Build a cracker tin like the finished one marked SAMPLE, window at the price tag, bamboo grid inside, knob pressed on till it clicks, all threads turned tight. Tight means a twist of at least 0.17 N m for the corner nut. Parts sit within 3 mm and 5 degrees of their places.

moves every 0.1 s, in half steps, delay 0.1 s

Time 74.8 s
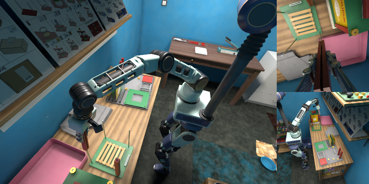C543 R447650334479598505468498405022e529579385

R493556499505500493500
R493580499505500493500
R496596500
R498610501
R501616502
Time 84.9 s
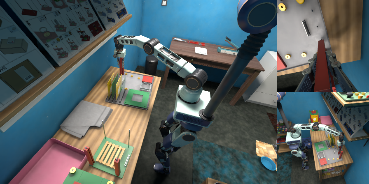C543 R471689549505598518402501522022e530604477

R510486481499490498500
R519482460498482496500
R534472432496470497500
R546464409494460494500
R555458395493454492500
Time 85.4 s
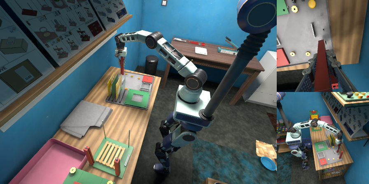C543 R477683538503599517400502504022e536581468

R559460391492452493500
R560460388490448494500
R557460387491448491500
R547462386491446491500
R535466383490444494500
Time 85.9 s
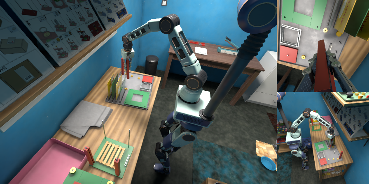C543 R492672508502599512410507458022e552556454

R520470382490440494500
R507474378491438496500
R491478373491434496500
R479480373490432499500
R472482372490430499500
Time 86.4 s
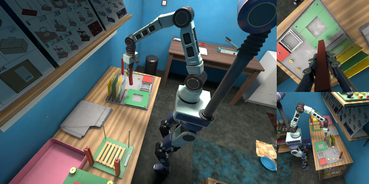C543 R494665475500600505449504414022e562546443

R472482372491430500500
R469482371492430502500
R469482371490430503500e497500490
R467482372491432505500e492502493
R467480375492434507500
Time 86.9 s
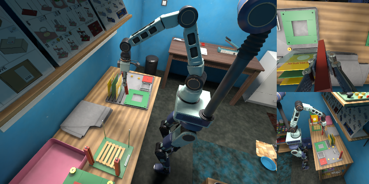C543 R486660441498600497513497401022e562545438

R462476375494436506500
R459474379494440506500
R454472382495444507500
R452468382493448508500
R450466382493450508500
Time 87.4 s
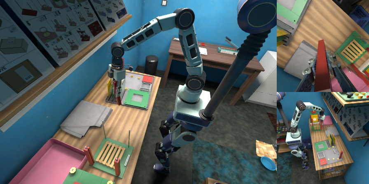C543 R474653407496599491566495425022e553549434

R449466384496450509500
R452468390496452509500
R457470398496456509500
R467478422496468509500
R478486451497480506500
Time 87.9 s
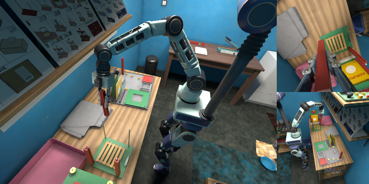C543 R461645378495599485592499461022e540557427

R489492476497490504500
R496496493
hold
hold
hold
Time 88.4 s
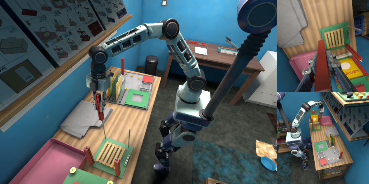C543 R459643373494598484595500467022e538558426

hold
R501502502
R504506503
R504510503
R504510503
R501510502
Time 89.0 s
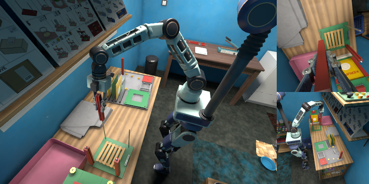C543 R459645373494598484594500467022e539558426

R501510502
R500510500
R500510500
R500500500
hold
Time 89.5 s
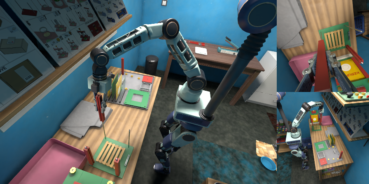C543 R460647374494598484594501467022e538558427

hold
hold
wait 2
R501496497
R501492497503500501500
R504492500500500504500
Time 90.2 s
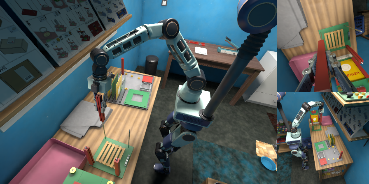C543 R460646373494598484594500467022e539558426

R509498504498500508500
R513498507495500512500
R515500506495500512500
R513500507494500510500
R510500506495500507500
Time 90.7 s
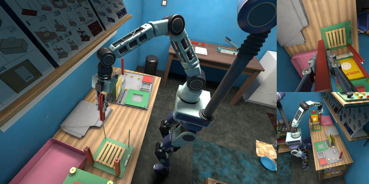C543 R462646374485597481594508467022e547552429

hold
hold
hold
hold
hold
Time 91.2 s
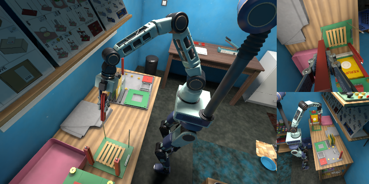C543 R463646375483596479594509467022e548551430

R500502500
R500504500
R500506500
R500504500
R500504500
R500500500
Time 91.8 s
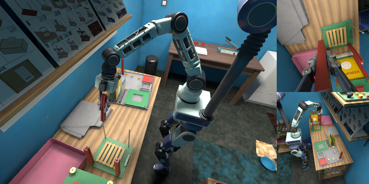C543 R463647375483596479594510467022e548552430

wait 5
R497500499
R496500497
R494500497
R494502497
R494502497
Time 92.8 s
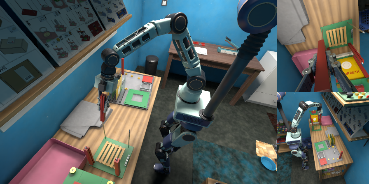C543 R462647374483596479594509467022e547552429

R495506498
R498506501
R503504505503500501500
R507504505502500499500
R505506504503500496500
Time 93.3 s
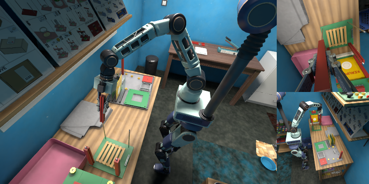C543 R462648374484596480594509467022e546553429

R498508501503500494500
R495510498503500494500
R495510496504500495500
R496508497503500496500
hold
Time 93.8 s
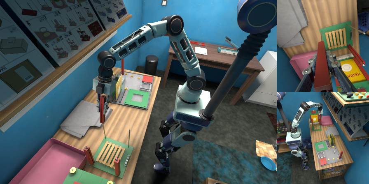C543 R462650374488598482594506467022e542555428

hold
R496518497501500497500
R492534498502500495500
R490566499502500492500
R491592500
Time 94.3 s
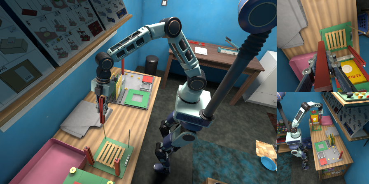C543 R460653373491598483594503467022e537559426

R497610504
R501612506502502499500
R503614505
R502616508
R502606508500500500500
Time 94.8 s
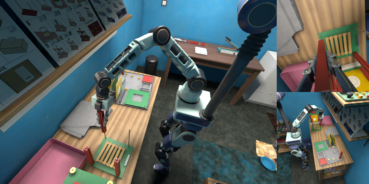C543 R459683372493598484594501467022e526571425

R504592507
R503566505
R501536506
R501514506
hold
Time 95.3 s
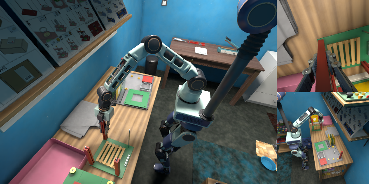C543 R459700373493598483594501467022e521578424

hold
R500500500500500500500
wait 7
R500500500500500500521
hold
hold
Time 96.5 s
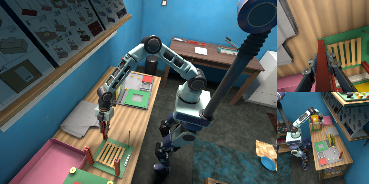C543 R459700373493598483594501467028e521578424

hold
hold
hold
hold
hold
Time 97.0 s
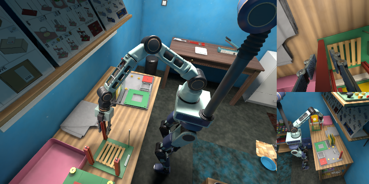C543 R459700373493598483594501467043e521578424

R504488512502500499500
R508474527
R514452543
R520438558
R520438583502504499500
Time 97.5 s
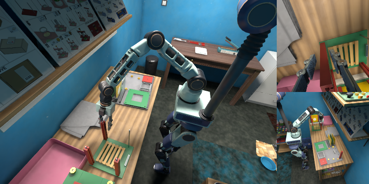C543 R462691381493598484594501467043e527570430

R518450604502508499500
R517458616502510499500
R518460622501512497500
R519460624501512497500
R516464623502512499500
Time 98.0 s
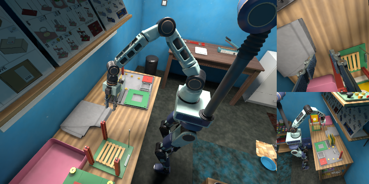C543 R468678413492599486591501458043e542559444

R516466623502514499500
R516470623502518499500
R517476627502526499500
R516482626502530499500
R514490627502534499500
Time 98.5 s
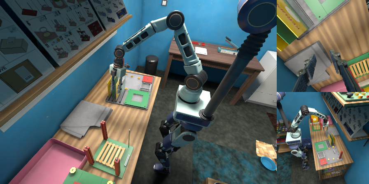C543 R473671447490599488580501440043e554555454

R511494630502540499500
R512498632503544501500
R512500632503546501500
R512500628501546502500
R511502630499546503500
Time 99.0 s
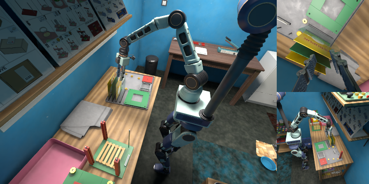C543 R477670482485599494550502413043e558556462

R512504632499546503500
R513504629500544504500
R512510628500540504500
R512516628500538504500
R512526628500534504500
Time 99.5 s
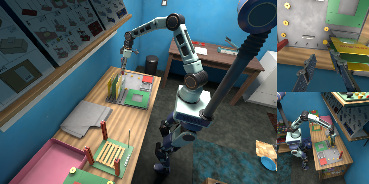C543 R480672518481598500511502401043e558564473

R512532623500530504500
R513540620500526504500
R513544620500524504500
R512544614500522504500
R511542605499520503500
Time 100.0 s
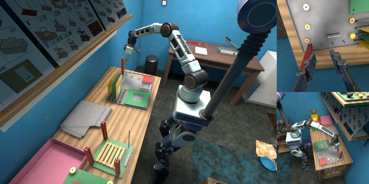C543 R484683551478597503486500401043e555584489

R506532574499514503500
R504520546502510504500
R502506520
R501500506
hold
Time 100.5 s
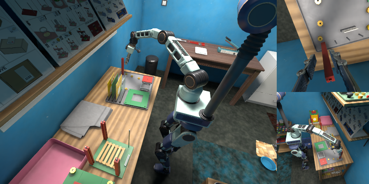C543 R485687562476597505479500402043e554594494

hold
R493508499
R485520501
R472534504
R463544504
R461548503502502499500
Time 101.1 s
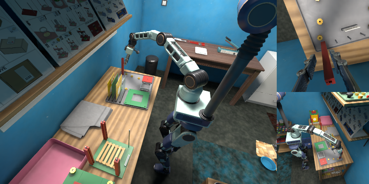C543 R481692563477597505479500402043e550603494

R465544503
R474530503
R486520503501500502500
hold
R497502499
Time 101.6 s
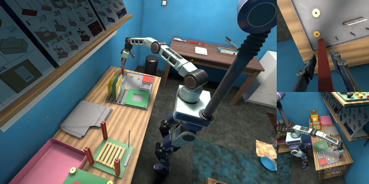C543 R474701564477597506478501402043e545614494

hold
R500500500500500500466
hold
hold
hold
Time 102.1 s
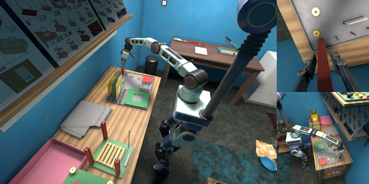C543 R474701564477597506478501402030e545614494

hold
hold
hold
hold
R500492500
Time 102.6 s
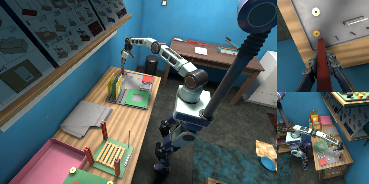C543 R474701564476597506478501402021e545614494

R500482500
R500466500
R500454500
R500448500
R499454498
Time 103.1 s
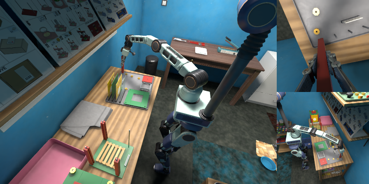C543 R474692563477597506478501402021e546609493

R499468498
R501482497
R506486481500496500500
R513484457500494500500
R521478425501490497500e535394477
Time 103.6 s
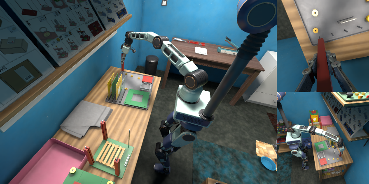C543 R475686559476597506480501402021e548598491

R529472402501486497500e541386466
R535468388500484496500
R539468379498484496500
R539468374498482496500
R538470373497478495500
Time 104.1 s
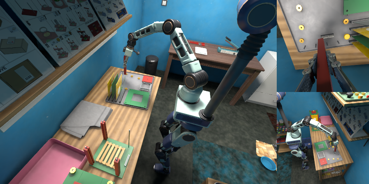C543 R484678529477597505494503400021e560568478

R535470372497476495500
R531468372497472495500
R531468372497470495500
R527468374497466495500
R525468373497464495500
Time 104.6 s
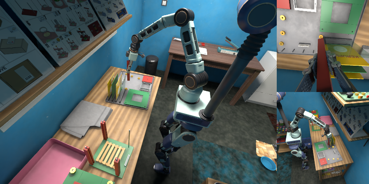C543 R493669495480598499521503402021e569551460

R521470370497466495500
R516472369498466496500
R514472370498468496500
R511474369496470497500
R506474367496470497500
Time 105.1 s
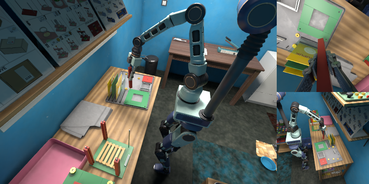C543 R497662459484598493549502413021e576542443

R504476368496472497500
R503476367495472498500
R503476367496474500500
R503476367496474500500
R506478367496472500500
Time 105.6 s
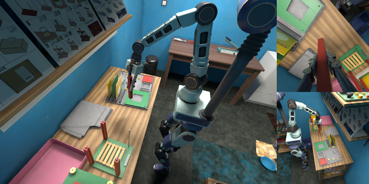C543 R498655424487598488570500428021e580539431

R505476366496472500500
R504476368496474502500
R504476368496474502500
R503476367496472500500e475504500
R504476368494472501500e464506506
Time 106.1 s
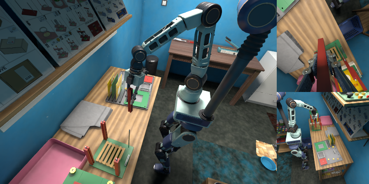C543 R499649388490598483586500449021e578539426

R502476374495474503500e460508501
R504478382495478503500e455512497
R504484407496482502500
R502488440496488502500
R500492470496494502500
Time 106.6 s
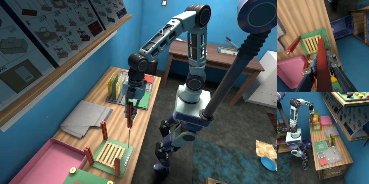C543 R499644360492597479594500466021e568541425

R500498491
hold
hold
R500498500
R501500502
R500504504
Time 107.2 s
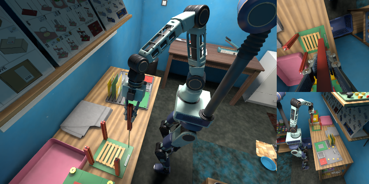C543 R499644359492597478594500467021e568541425

R501508506
R501508506
R502510504
R501510502
R500510500
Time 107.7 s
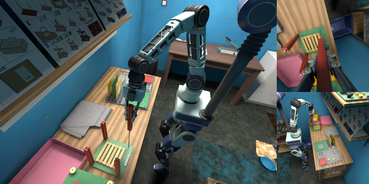C543 R500647360492597478594500467021e567542426

R500500500
hold
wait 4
R500498500
R501496502498498501500
R502494504496498502500
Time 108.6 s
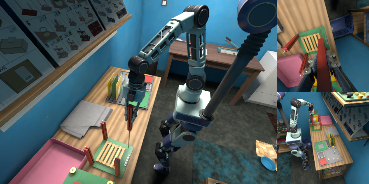C543 R500647360492597478594500467021e568541426

R502494504496500502500
R505496504497500506500
R509498504496500509500
R515500506494500510500
R515502508495500512500
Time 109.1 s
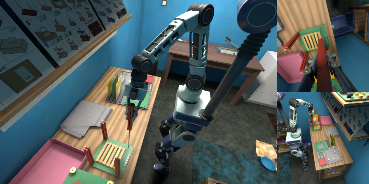C543 R501646361486596474594504467021e576539425

R513502507496500509500
R510500506497500506500
hold
R501500502501500502500
hold
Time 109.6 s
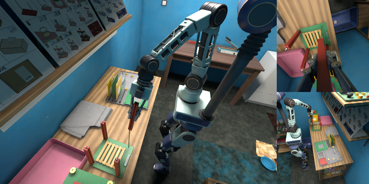C543 R504646363480594471594509467021e584537421

hold
hold
R500502500
R499504498
R499504498
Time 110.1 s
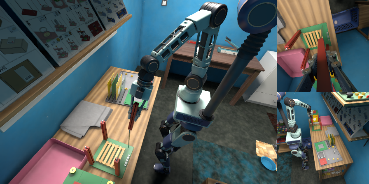C543 R504647362480594471594510467021e583537422

R500504500
R500504500
R500506500
R500500500
hold
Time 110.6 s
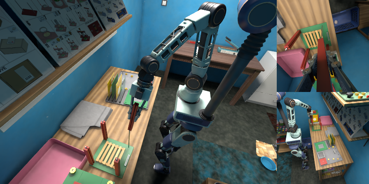C543 R504647362480594471594510467021e583538422

hold
hold
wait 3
R497500499
R494500497
R491502496
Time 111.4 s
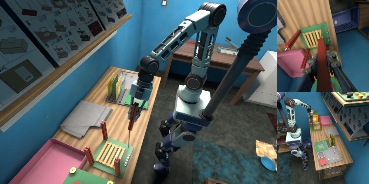C543 R503647362480594471594510467021e581538422

R494504497
R495506498498500501500
R497510499
R499500498500500500500
R499500498
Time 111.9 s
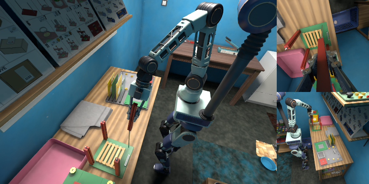C543 R503647362481594471594509467021e580538423

hold
hold
hold
hold
R497498499503500496500
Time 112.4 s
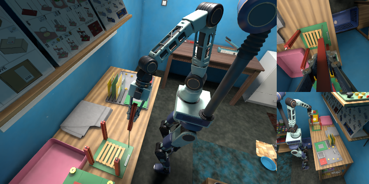C543 R503647362481594471594509467021e580538423

R494494497503500494500
R491492496503500489500
R491490496505500488500
R491492496504500491500
R494494497503500494500
